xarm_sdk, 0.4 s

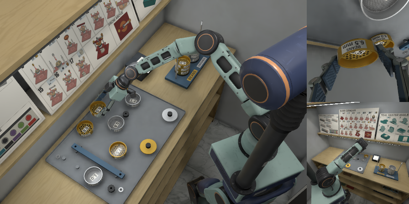R 537 509 87, 10 63 -77, -99 16 0, 79. Base. Camera -323 571 1252, 55 -22 -81, -37 -93 0
arm.set_servo_cartesian([537.1, 509.4, 87.3, 179.9, 40.0, -99.4])
arm.set_gripper_position(486)
base.move(0.0, 0.0, 0.0)

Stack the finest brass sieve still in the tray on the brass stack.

arm.set_servo_cartesian([530.6, 434.9, 148.4, 179.6, 40.1, -100.6])
arm.set_gripper_position(439)
base.move(-0.1, -0.2, 0.0)
